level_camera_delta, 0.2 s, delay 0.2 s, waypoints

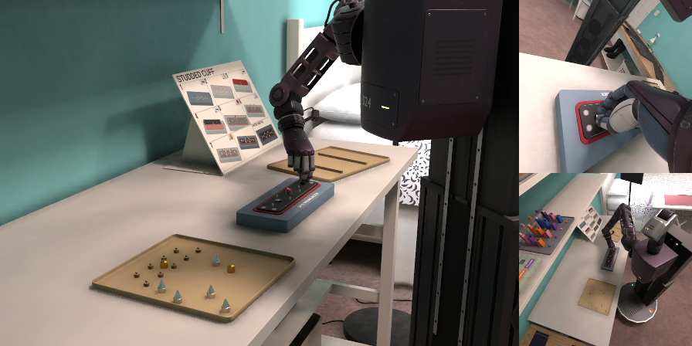R 104 422 1441, 0 100 0, 31 0 -95, 2, tips 13 31 104, 20 45 104, 4 46 104, -8 34 50, -18 34 45. Base. Camera 475, 0 27 96, 100 0 0

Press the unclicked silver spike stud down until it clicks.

R501505501500500500498t501509497i499497499m500498499r500501498l500500498 B500500500
